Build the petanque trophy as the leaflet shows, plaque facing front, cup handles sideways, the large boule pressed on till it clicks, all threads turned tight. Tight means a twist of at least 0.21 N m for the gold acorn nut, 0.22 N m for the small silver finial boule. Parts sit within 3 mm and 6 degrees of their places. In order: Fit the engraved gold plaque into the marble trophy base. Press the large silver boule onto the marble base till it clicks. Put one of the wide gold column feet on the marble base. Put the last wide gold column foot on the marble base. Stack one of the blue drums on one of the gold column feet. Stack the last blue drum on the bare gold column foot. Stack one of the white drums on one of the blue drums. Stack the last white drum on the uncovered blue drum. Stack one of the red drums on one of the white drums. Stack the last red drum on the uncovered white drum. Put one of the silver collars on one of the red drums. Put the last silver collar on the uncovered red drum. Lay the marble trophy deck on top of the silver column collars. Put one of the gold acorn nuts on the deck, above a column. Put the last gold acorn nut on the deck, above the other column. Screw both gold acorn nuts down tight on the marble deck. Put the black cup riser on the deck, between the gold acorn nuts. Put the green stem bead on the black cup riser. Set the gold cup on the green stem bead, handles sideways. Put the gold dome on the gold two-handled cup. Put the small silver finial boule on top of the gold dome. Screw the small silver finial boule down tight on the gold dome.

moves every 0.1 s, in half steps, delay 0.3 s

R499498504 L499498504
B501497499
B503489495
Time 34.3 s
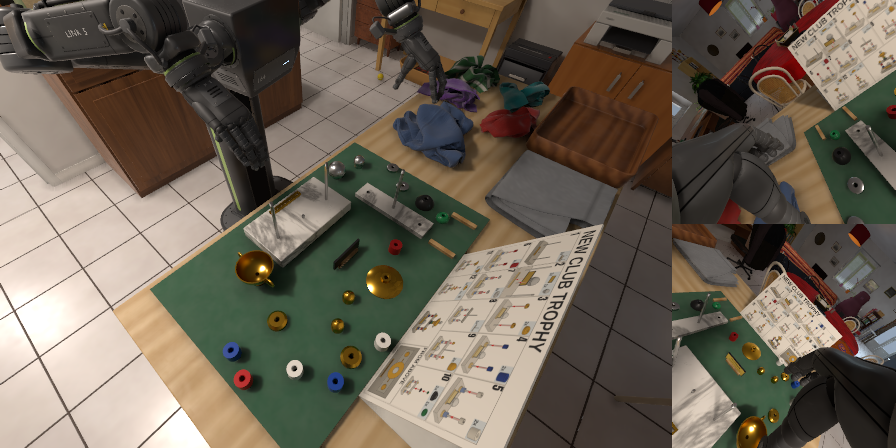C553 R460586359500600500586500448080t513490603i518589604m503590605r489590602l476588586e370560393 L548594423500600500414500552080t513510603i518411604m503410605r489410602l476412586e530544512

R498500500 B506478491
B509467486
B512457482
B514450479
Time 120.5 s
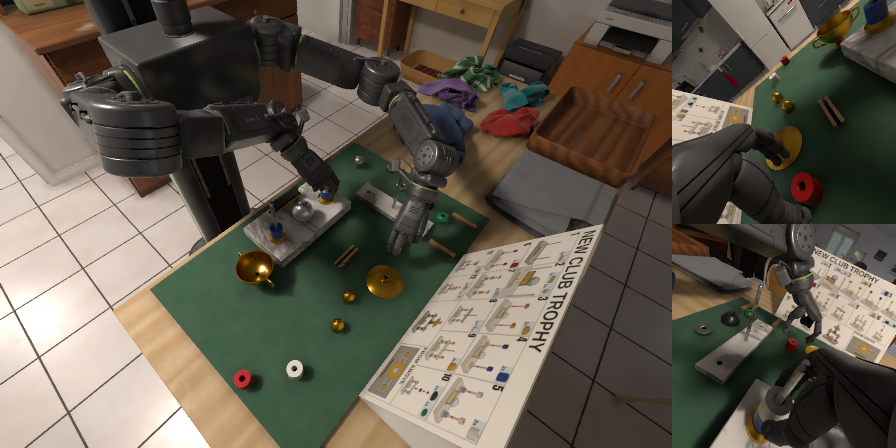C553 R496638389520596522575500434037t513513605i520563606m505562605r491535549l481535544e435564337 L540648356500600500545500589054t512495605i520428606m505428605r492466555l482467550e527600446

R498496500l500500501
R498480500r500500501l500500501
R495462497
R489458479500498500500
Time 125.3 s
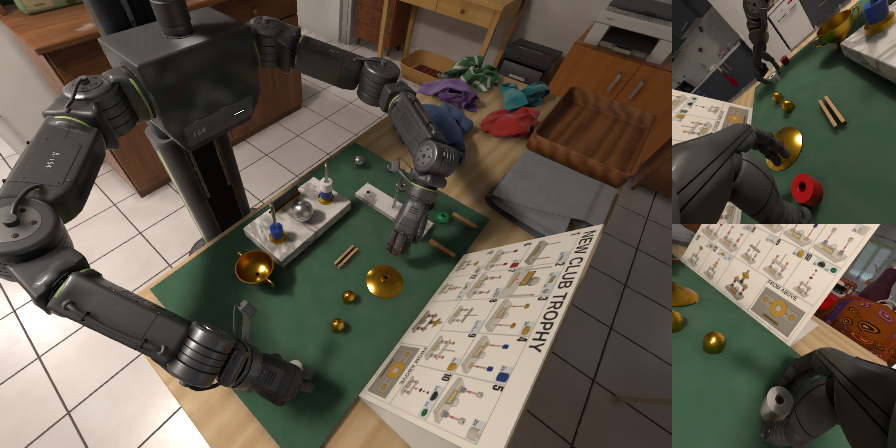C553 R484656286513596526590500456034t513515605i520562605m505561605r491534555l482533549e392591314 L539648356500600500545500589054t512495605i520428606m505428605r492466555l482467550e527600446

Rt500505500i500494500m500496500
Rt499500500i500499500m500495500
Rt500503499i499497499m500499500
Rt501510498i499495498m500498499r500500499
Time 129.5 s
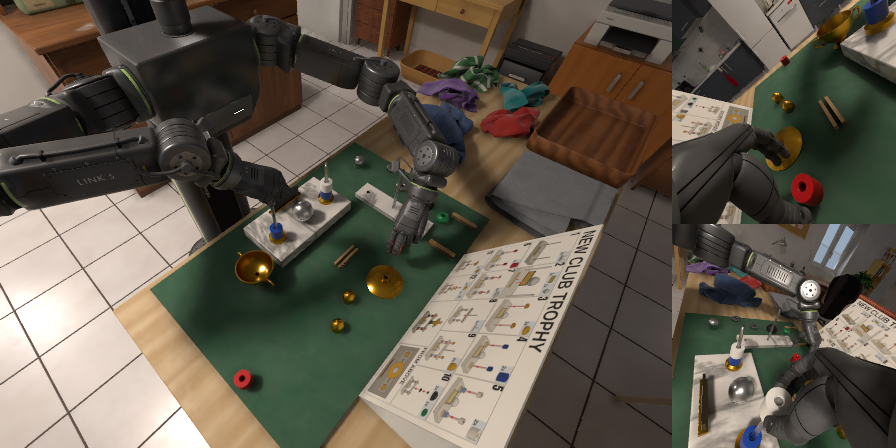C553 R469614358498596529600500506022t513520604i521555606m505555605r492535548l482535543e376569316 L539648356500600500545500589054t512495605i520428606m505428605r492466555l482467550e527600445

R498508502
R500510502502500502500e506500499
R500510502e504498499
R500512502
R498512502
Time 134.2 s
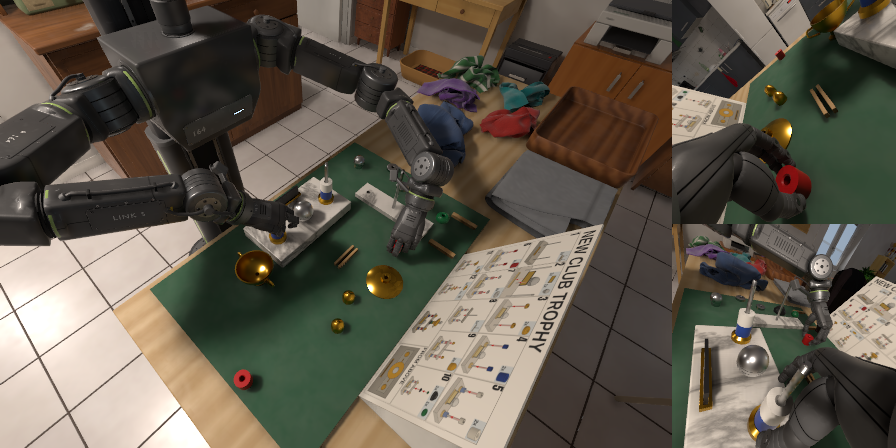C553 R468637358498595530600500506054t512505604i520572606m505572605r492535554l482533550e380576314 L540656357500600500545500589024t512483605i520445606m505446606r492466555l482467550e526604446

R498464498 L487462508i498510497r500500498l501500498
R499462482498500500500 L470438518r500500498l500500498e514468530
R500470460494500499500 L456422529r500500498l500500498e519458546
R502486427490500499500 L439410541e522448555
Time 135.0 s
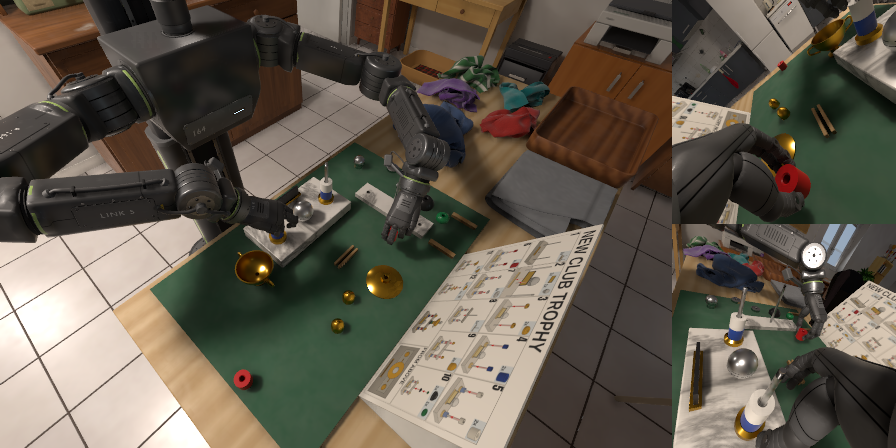C553 R469632353498596528600500506054t512505604i520572606m505572605r492534555l482533550e377575315 L534645360500600499545501589022t512480604i520446606m505446605r492466551l482467545e529598452

R482530359482500499500 L409416572
R476536358482500499500e488520500 L407420574
R472538361482500499500 L406424576
R472540361482500499500 L406434578
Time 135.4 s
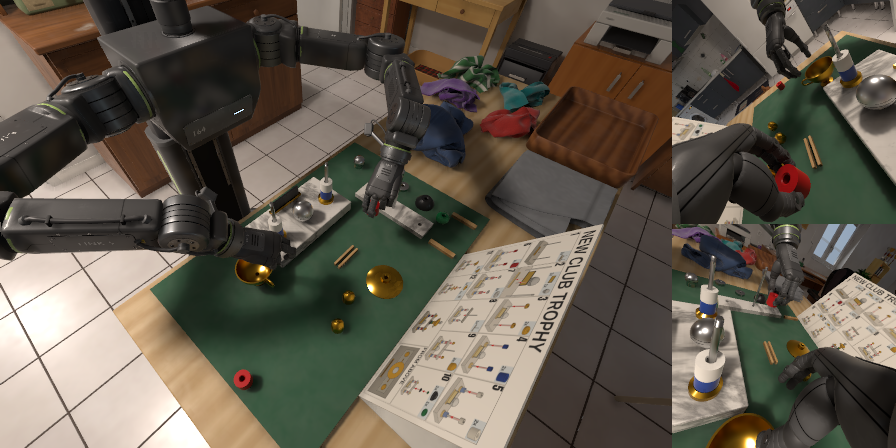C553 R469635333499598521600500506054t512505604i520572606m505572605r492534555l482533550e373578315 L522631369501600499545501590022t512480604i520446606m505446605r492466549l482467544e532591463

R470540361482502501500 L410444577t503484496r499499499l500499500e495466549
R472540363482502501500 L423460570
R473536368482500501500 L437476555
R480530386484500498500 L459488538
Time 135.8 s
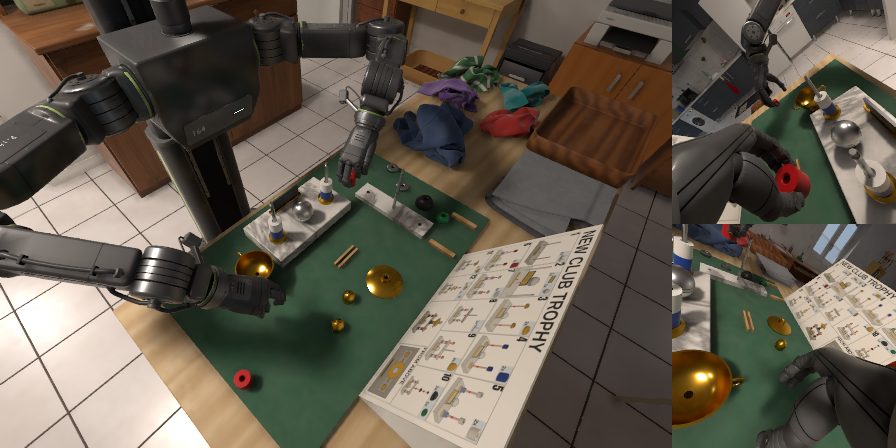C553 R465640311499599512600500507054t512505604i520572606m505572605r492534555l482533550e371582315 L508619380501600499544501590022t512480604i520446606m505446605r492465548l482466543e532585473

R485524409
R490514441492500499500
Re514500498 Le500500498
hold
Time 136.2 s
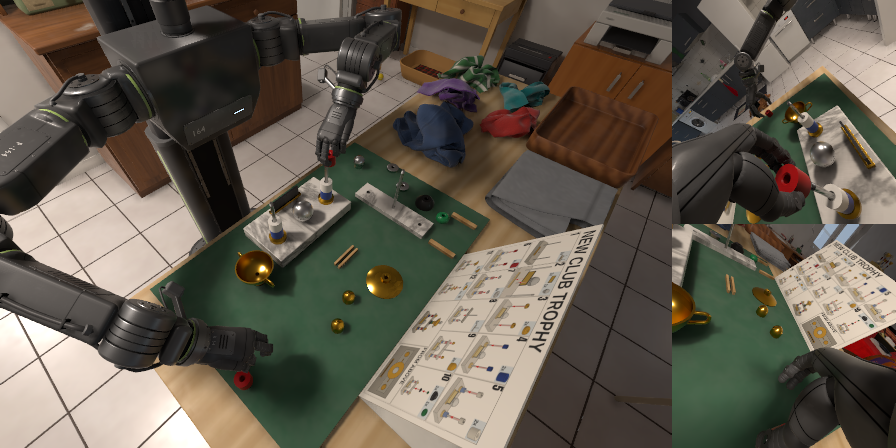C553 R461646290500600504600500507054t512505604i520572606m505572605r492534555l482533550e373586314 L497614389500600499545501590022t513481604i520446606m505446605r491464547l482465543e531582479

hold
hold
R500498502
hold
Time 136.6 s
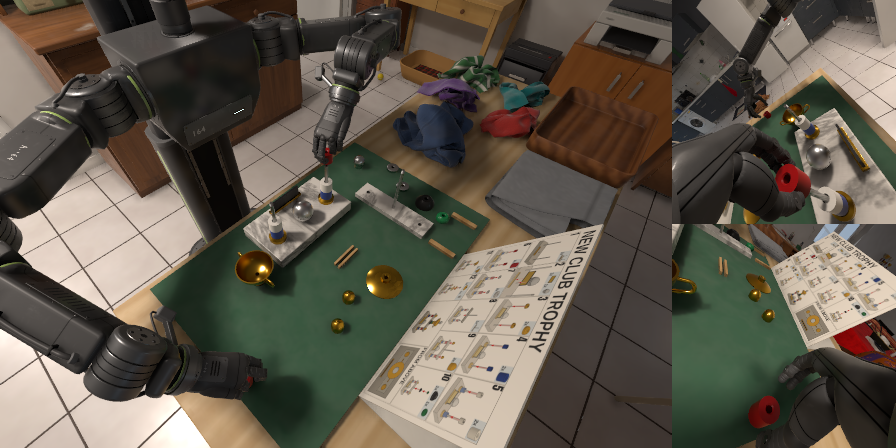C553 R460648282500600501600500507054t512505604i520572606m505572605r492534555l482533550e375587314 L496614390500600500545500589022t513481604i520446606m505446605r491464547l482465543e531582480

hold
hold
L501500504
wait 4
L500502502502500502500
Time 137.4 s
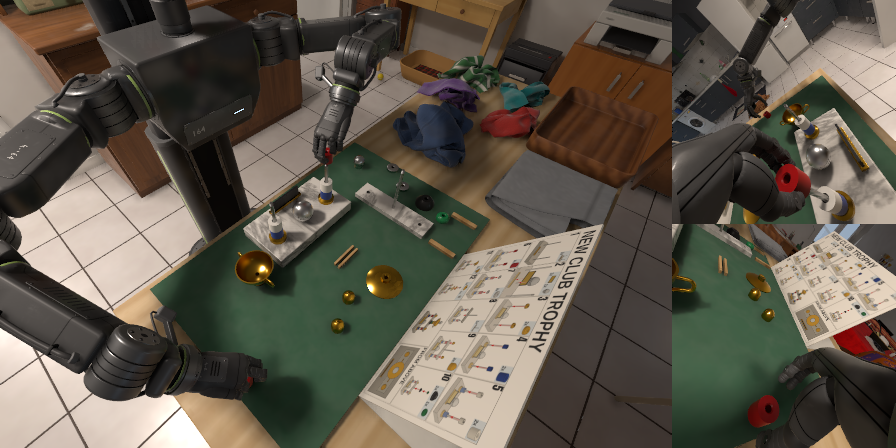C553 R460648282500600501600500507054t512505604i520572606m505572605r492534555l482533550e375586314 L496614390500600500545500589022t513481604i520446606m505446605r491464547l482465543e531582480

L500506502503500506500
L498510502
L498510502
L498510502
L498510502
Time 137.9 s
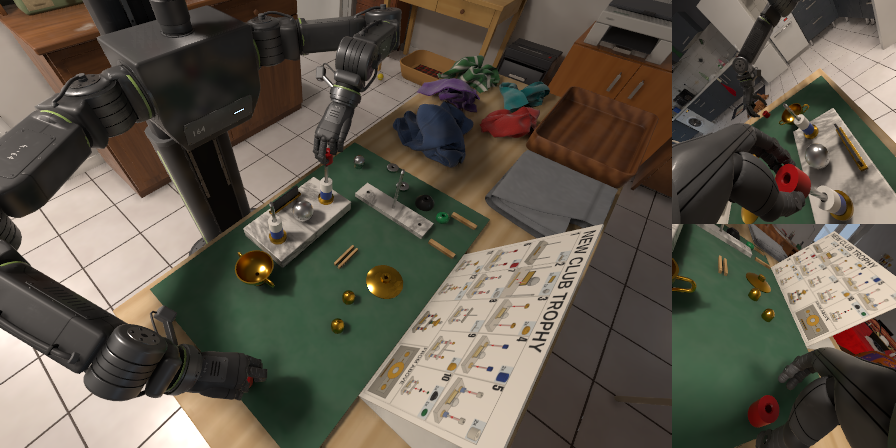C553 R460648282500600501600500507054t512505604i520572606m505572605r492534555l482533550e375586314 L496615390498600501545500589022t513481604i520446606m505446605r491464547l482465543e531582480

L498512502
L500512502
hold
hold
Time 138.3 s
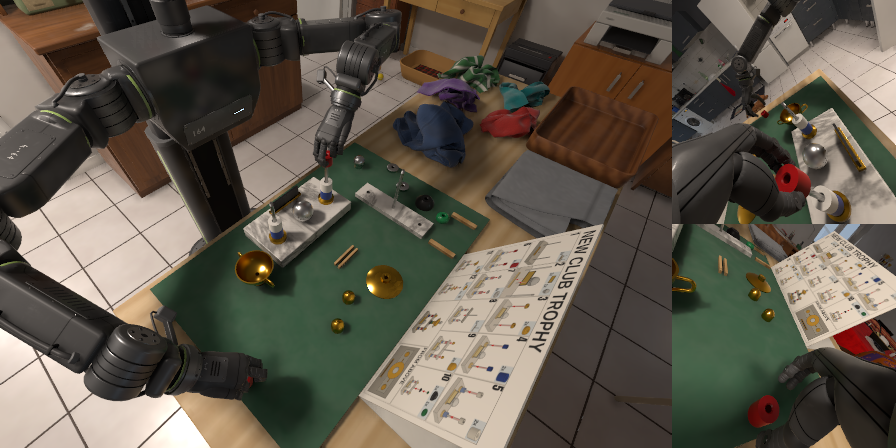C553 R460648282500600501600500507054t512505604i520572606m505572605r492534555l482533550e375586314 L496616390497600501545500589022t513481604i520446606m505446605r491464547l482465543e531583480

hold
Lt501484496m500506498
hold
hold
L498514502
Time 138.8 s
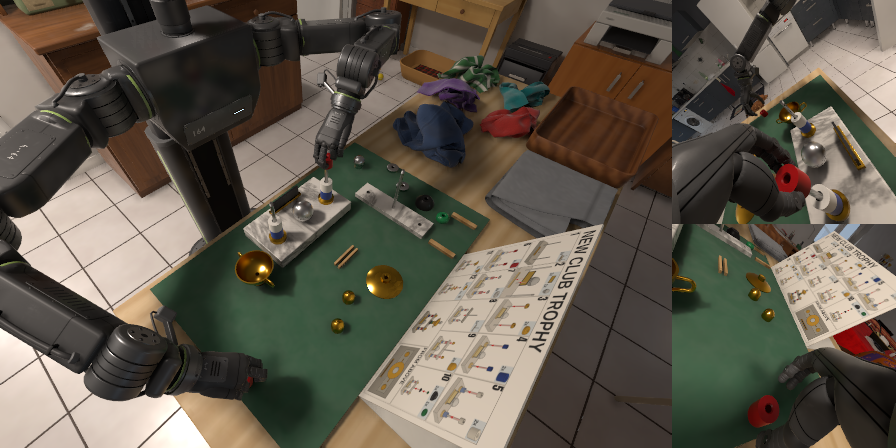C553 R460648282500600501600500507054t512505604i520572606m505572605r492534555l482533550e375586314 L496618390497600501545500589022t513481604i520446606m505446605r491464547l482465543e531584480

L498532502
L498552502
L498564502
L498562502
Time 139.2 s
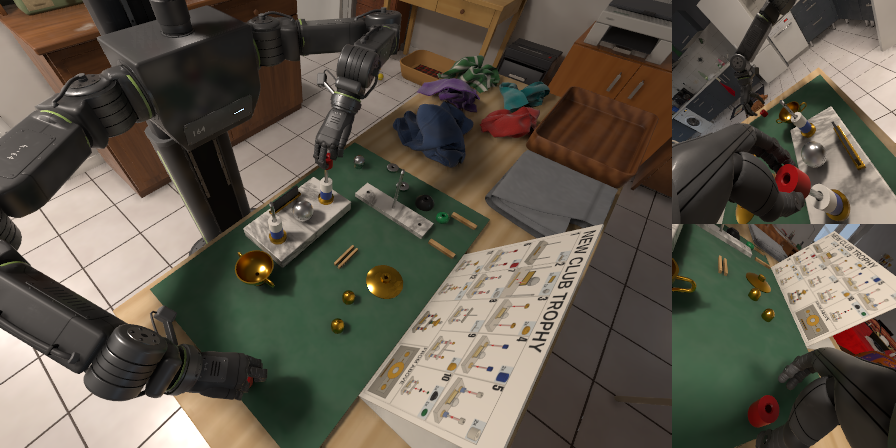C553 R460648282500600501600500507054t512505604i520572606m505572605r492534555l482533550e375586314 L496618390497600501545500589022t512480604i520446606m505446605r491464547l482465543e531584480

L498550502
L498532502
hold
hold
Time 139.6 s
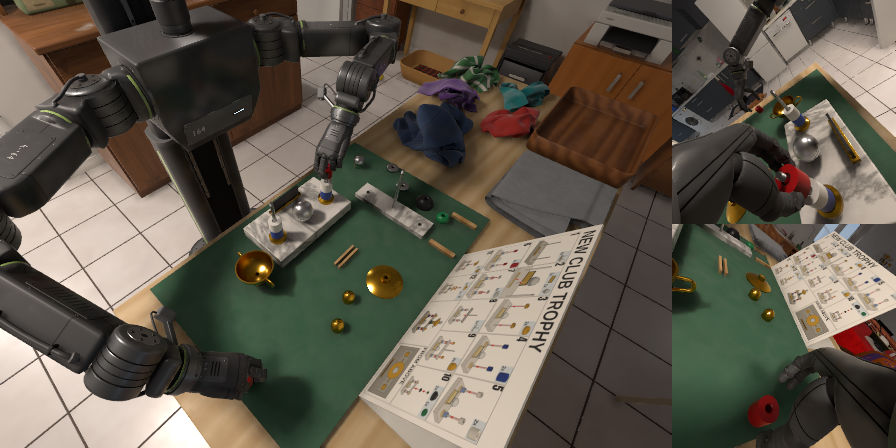C553 R460648282500600501600500507054t512505604i520572606m505572605r492534555l482533550e375586314 L496627390497600501545500589022t512480604i520446606m505446605r491464547l482465543e531588480

hold
hold
R500512500498502500500t500503500i500499499m500497500 Lt502488497i499507498m500504499
R502526500t500505500i500497499m500495500 Lt501496499i500502499m500502499
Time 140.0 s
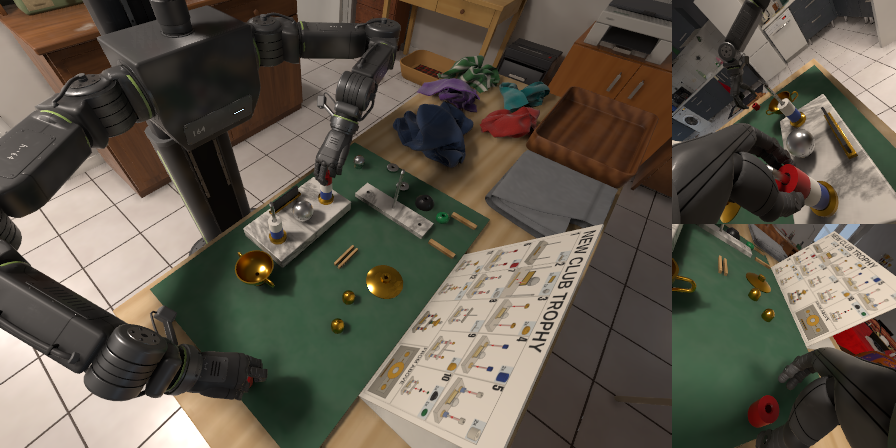C553 R460648282500600501600500507054t512505604i520572606m505572605r492534555l482533550e375586314 L496631390497600501545500589022t512480604i520446606m505446605r491464547l482465543e531590481

R502538500t500505500i500495500 Lt500501500i500499500m500499500
R500540500t500505500i500494500m500495500 L500500502t500501500i500499500
R500532500t500505500m500495500 Lt500501500i500498500m500498500
R498520502t500504500i500495500 Lt500502500i500498500m500497500
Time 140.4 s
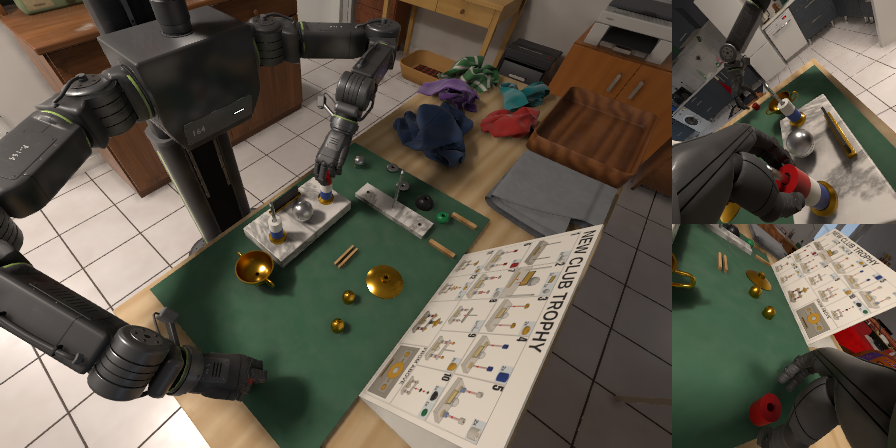C553 R460651282500600500600500506048t512509604i520570605m505569605r492534555l482533550e375587314 L496631390497600501545500589023t512481604i520445606m505446605r491464547l482465543e531590481

Rt500504500i500495500m500496500 Lt500505500i500493500m500493500r500501501l500500501
Rt500504500m500496500 Lt500510500i499488500m500488500r500502503l500501503
Rt500504500i500496500m500496500 Lt500512500i499486500m500486500r500501505
Rt500504500i500496500m500496500 Lt500507500l501501504
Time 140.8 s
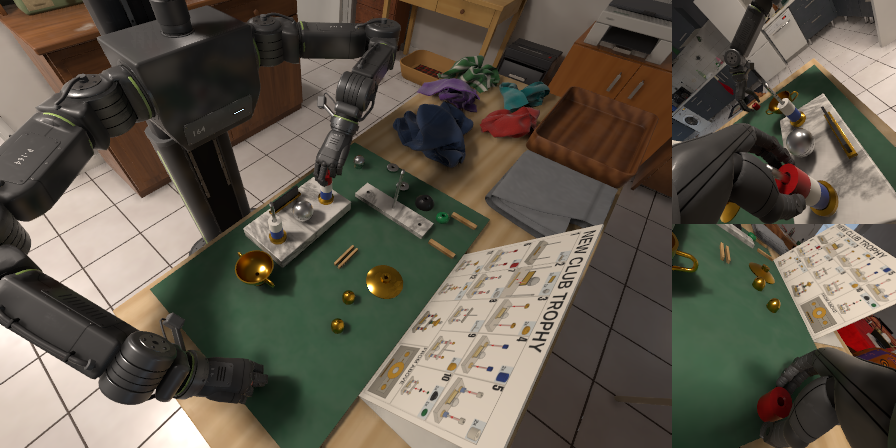C553 R461656282500600500600500506037t512514604i520564605m505564605r492534555l482533550e376589314 L496631390497600501545500589028t512483604i520443606m505443605r491464547l482465543e531590481

Rt500504500i500496500m500496500 Lr500500502l500500503
Rt500504500i500496500m500496500 Lr500500502
Rt500504500i500496500m500496500 Ll500500501
Rt500502500i500499500m500499500 Lr500500502l501500501
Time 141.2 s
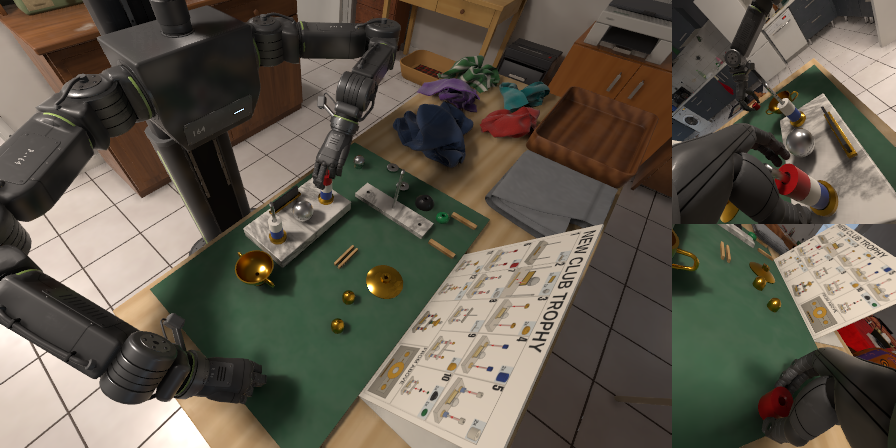C553 R460656282500600500600500506027t513518604i520558605m505559605r492534555l482533550e376590314 L496631390497600501545500589053t512494605i520428606m505429605r491466552l482466547e531590481

Rt501508498i500498499m500498499r500500499l500500499
Rt501514496i499495498m500495498r500500497l501500498 Lr500500502
Rt501516495i499493498m500494497 Ll500501501
Rt501514496i499492498m500492497l501500498
Rr500500498l501500498
Rr500500498
